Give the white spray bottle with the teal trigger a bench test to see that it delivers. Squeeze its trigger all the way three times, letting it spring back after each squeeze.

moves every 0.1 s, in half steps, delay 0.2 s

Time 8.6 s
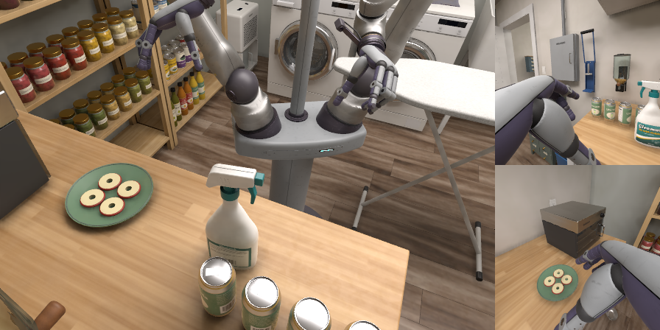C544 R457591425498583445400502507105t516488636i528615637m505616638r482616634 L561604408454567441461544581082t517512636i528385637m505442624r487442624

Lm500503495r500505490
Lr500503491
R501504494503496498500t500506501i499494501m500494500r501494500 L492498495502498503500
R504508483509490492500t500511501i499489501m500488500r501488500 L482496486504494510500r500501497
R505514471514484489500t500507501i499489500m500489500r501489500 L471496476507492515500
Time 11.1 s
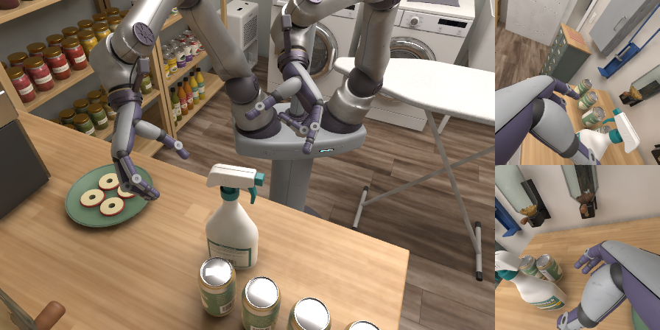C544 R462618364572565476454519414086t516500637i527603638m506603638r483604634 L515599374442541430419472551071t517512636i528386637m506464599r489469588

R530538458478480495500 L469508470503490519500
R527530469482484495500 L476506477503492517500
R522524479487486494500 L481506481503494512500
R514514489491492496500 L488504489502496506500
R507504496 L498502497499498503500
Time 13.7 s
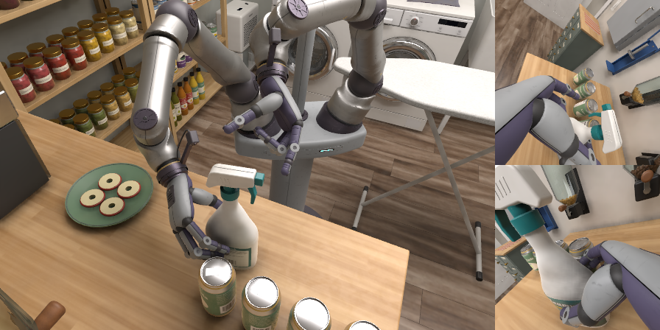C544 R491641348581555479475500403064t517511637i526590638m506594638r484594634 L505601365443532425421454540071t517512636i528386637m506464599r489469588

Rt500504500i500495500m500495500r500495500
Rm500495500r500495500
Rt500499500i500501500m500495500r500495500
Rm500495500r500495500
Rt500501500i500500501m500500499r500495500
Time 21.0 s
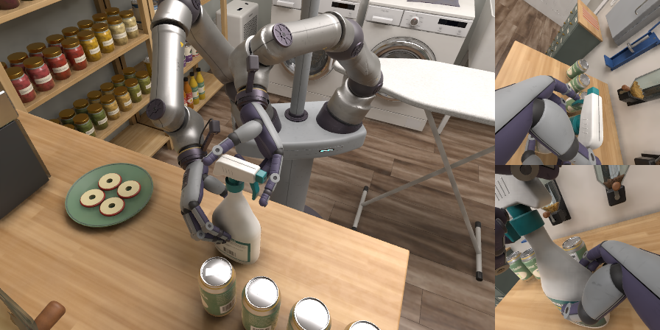C544 R493641353573555459451500413050t517516637i525583638m506583637r485582634 L496607352444532424420454539062t517506637i528391638m506464599r489470588

Lt500494500i500505500
Lt500497500i500505500
Lt500491501i500508501m500500499r500500499
Lt500476500i498522500m500502496r500501496
Lt502462497i497536497m500502495r500502495
Lt502459496i497538495m500502495r500501495
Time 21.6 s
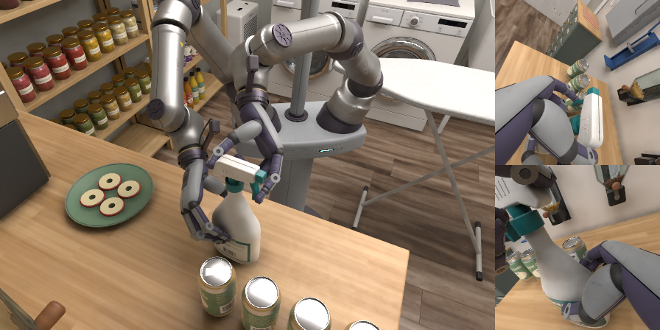C544 R493641353573555459451500413050t517516637i525583638m506583637r485582634 L496607352444532424421454539050t517498637i527400638m505464597r489470587

Lt501458493i497535493m500502495r500501495
Lt499458493i497534493m500502495r500501495
Lm500502495r500501495
Lm500501495r500501495
Lt500469496i498526496m500501497
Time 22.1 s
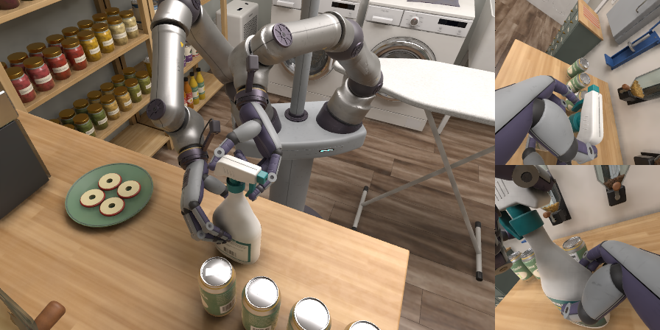C544 R493641353573555459451500413050t517517637i525584638m506583637r485582634 L495607353443532424421452539039t518494637i526408639m506467590r489472579

Lt500489500i500509500m500500501r500500501
Lt500501500i500499500m500499503r500499503
Lt500501500i500499500m500499503
Lt502499500i500501500
Lt503498500i500502500r500500501
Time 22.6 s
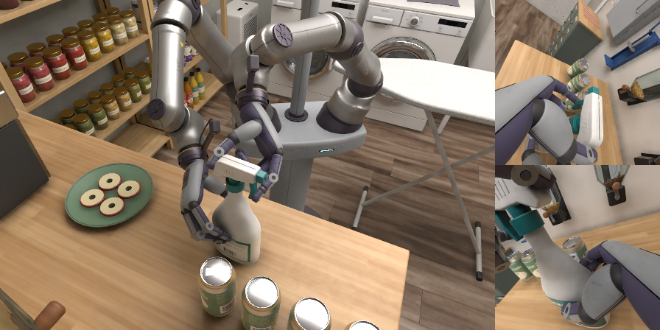C544 R493641353573555459451500413050t517516637i525583638m506583637r485582634 L496607352444532424421453539047t516499637i527403639m505468588r489472578

Lt503500501i500499501m500499502r500500502
Lt502506500i501492500m500498505r500499506
Lt501512499i501486499m500497507r500498507
Lt500512498i502486497m500498506r500498506
R500500500 Lt499506499i501493499r500499504
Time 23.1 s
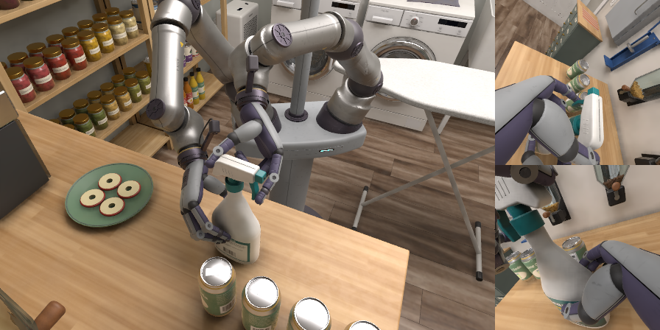C544 R493641353573555459451500413050t517516637i525583638m506583637r485582634 L496607352444532424420454539062t518507636i528392639m505465594r489471584

Lt499501500i500499500m500499502
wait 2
Lt500497501i500503501m500500501
Rt501521496i500490499m500493499r500496499 Lt500495502i500505501
hold
Lt499495501i499505500
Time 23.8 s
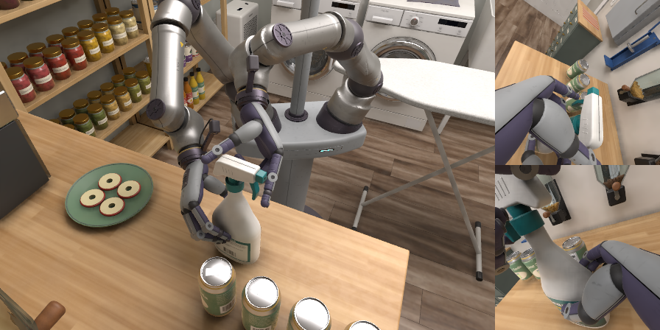C544 R493641353573555459451500413050t517516637i525583638m505583637r485582634 L496607352444532424420454539068t517511636i528388638m506464599r489470588

Lt499494500i499504500
Li500504500
Lt500497500i500504500
Lt500496500i500504500
Lt500496500i500504500
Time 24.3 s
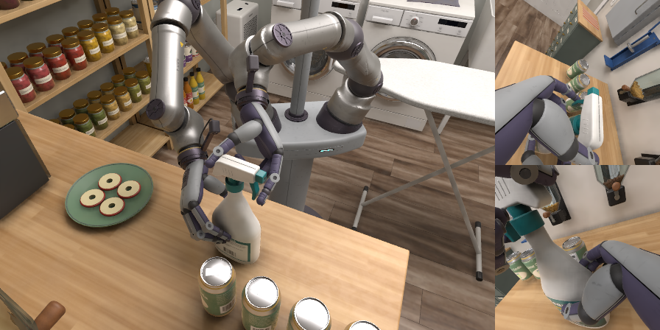C544 R493641353573555459451500413050t517516637i525583638m505583637r485582634 L496607352444532424420454539056t516503637i527395638m505464599r489470588

Lt500496500i500504500
Lt500499500i500501500
Lt501486501i499514501m500501497r500500498
Lt502471500i498528499m500502495r500501495
Lt502461497i497538496m500502495
Lt501462497m500502495r500501495
Lt500461494i498533493m500502495r500501495
Lt499461493m500502495r500501495
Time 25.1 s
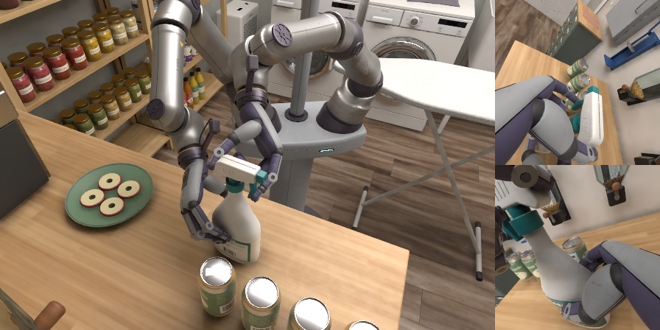C544 R493641353573555459451500413050t517516637i525583638m506583638r485582634 L495607353443532424421453539041t519495638i526408639m506466594r489471583

Lm500502495r500501495
Lt499461494m500501495r500501495
Lt499471497i498524496
Lt500490500i500508500m500500501r500500501
Lt500501500i500499500m500499504r500499504
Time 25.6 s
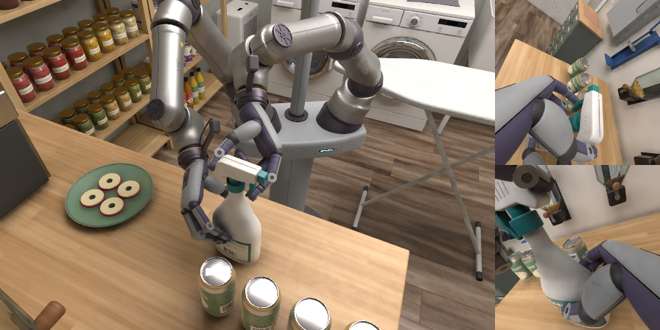C544 R493641353573555459451500413050t517516637i525583638m505583638r485582634 L495607353443532424421452539039t518494637i526408639m505468586r489472576

Lt500501500i500499500m500499503r500499503
Lt502499500i500502500
Lt503498501i500503501
Lt503501501i500498501m500500502r500500502
Lt502507500i501492500m500498506r500499506
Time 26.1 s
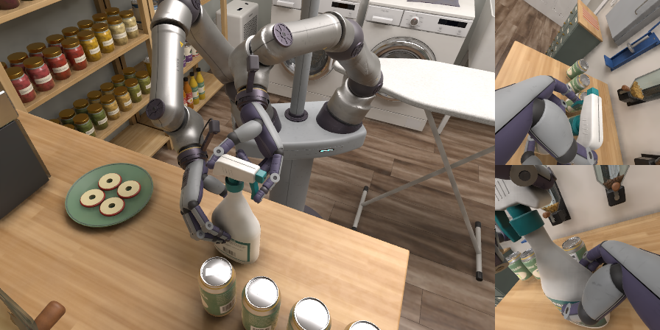C544 R492641353573555459451500413050t516516637i525583638m506583638r485582634 L496607352444532424420454539050t516501636i527401638m505468588r489472578

Lt501513498i501486498m500497507r500499508
Li502486498m500497506r500498507
Lt499505499i501493499m500498504
Lt499500500i500499500m500499503r500499502
hold
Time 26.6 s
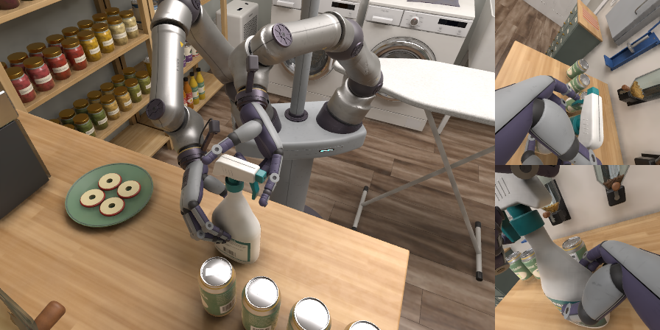C544 R493641353573555459451500413050t516516637i525583638m506583638r485582634 L496607352444532424420454539070t518513635i528387637m505465595r489470586

Lr500500501
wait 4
Rt501516498i500493499m500495498r500498500 L501498502
Rt500505500i500498500m500498500r500499500 L510494512
Rt500499500i500501500m500501500r500501500 L520490528
Rt500499500i500501500m500501500r500501500 L528484544
Rt500499500i500502500m500502500r500502500 L533482552
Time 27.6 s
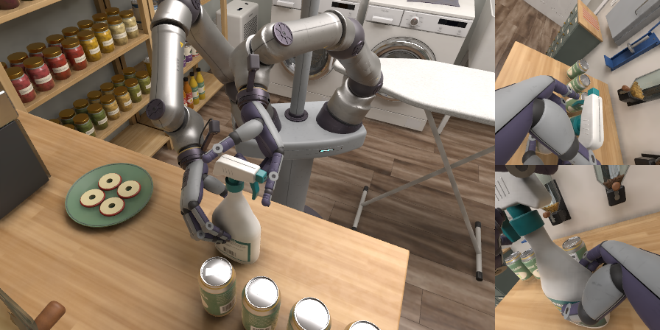C544 R493641353573555459451500413051t516516637i525584638m506584637r485582634 L497606353444532424420454539071t517512636i528386637m506464598r489470588

Rt500498500i500502500m500503500r500503500 L535482556
Rt500495500i501506500m500506500r499507500 L535484559
Rt500491500i501511500m500511500r499513500 L535484559
R498498501t500487500i501515500m500515500r498517500 L536486560
R486490509t500485500i502516500m500517500r498517500 L532488562
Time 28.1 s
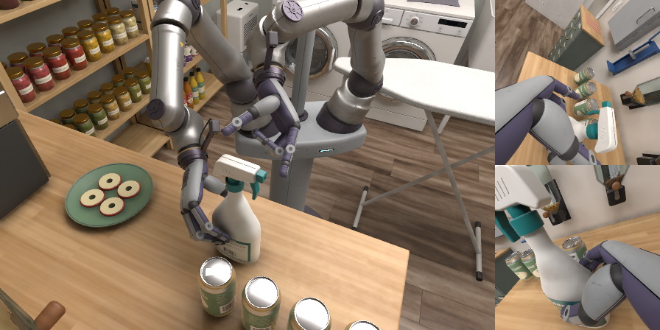C544 R493641353573555459451500413062t516511637i526589638m505589638r485588634 L506601369444532424421454539071t517512636i528386637m505464598r489470588

R474480519t500484499i502517500m500517500r499514499 L529490562
R465472527t500488498i501512499m500513500r499513500 L526492552
R460466537t500494499i501507499r499508500 L523494547
R462466545r500505500 L516496537
R465468550 L511496529
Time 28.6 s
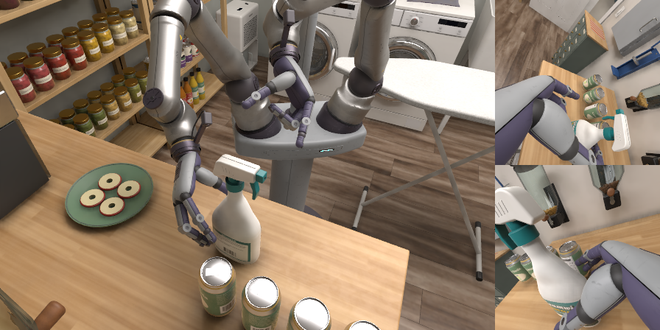C544 R486636357573555459451500413105t516489636i528613638m505614638r483613634 L515598385444532424421454539071t517512636i528386637m505464598r489470588

R471472556 L507498515
R481474559
R489480557500500500500
R494486551
R498490539
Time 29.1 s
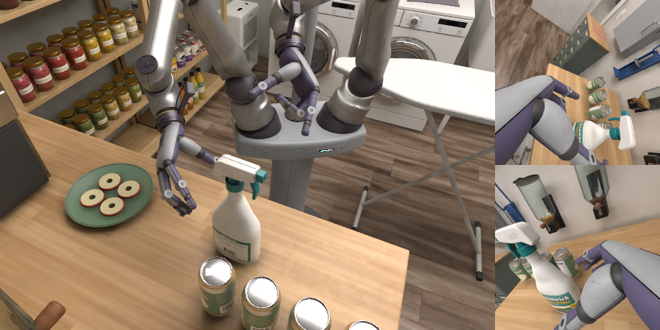C544 R479629371573554459451500413105t516488636i528615637m506615638r482616634 L517598390444532424420454539071t517512636i528386637m506464598r489470588

R500494531
R501498516
hold
hold
hold
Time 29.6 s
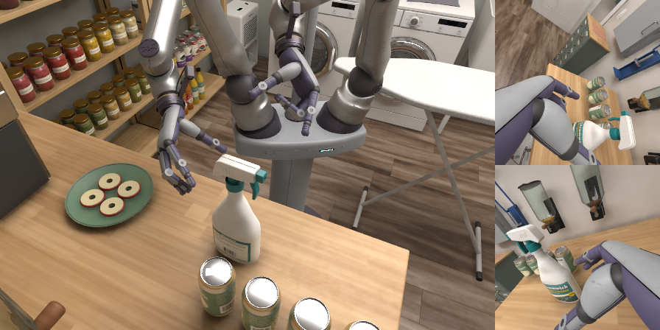C544 R479626381573554459450500413105t516488636i528615637m506615638r482616634 L517598390444532424420454539071t517512636i528386637m505464598r489470588

R500500500
hold
hold
hold
hold
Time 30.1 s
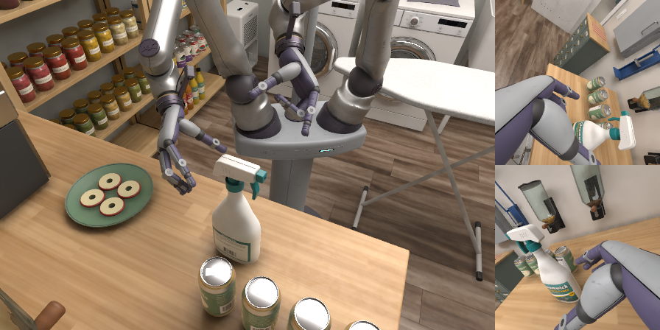C544 R479626381573555459451500413105t516488636i528615637m505615638r482616634 L517598390444532424420454539071t517512636i528386637m505464598r489470588

hold
hold
hold
hold
hold
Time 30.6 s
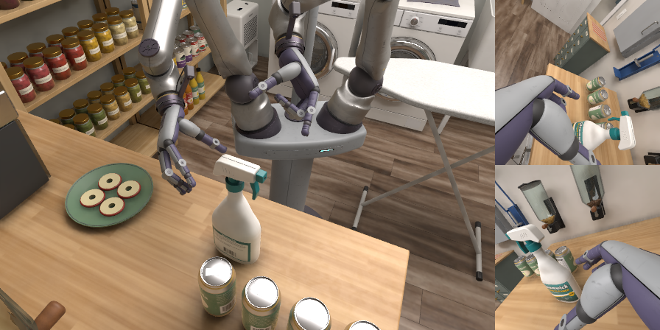C544 R479626381573555459451500413105t516488636i528615637m505615638r482616634 L517598390444532424420454539071t517512636i528386637m505464598r489470588

done
